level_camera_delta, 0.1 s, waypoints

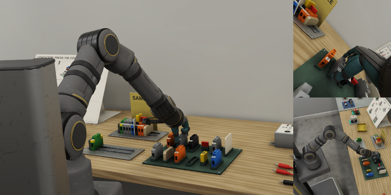R 85 516 1479, 13 96 24, 46 -28 84, 38, tips 13 4 105, 12 72 105, 5 37 61. Base. Camera 555, -2 24 97, 100 7 0

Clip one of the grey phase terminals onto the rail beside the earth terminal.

R493445501500500500485t501521498i501479497m500500495 B500500500
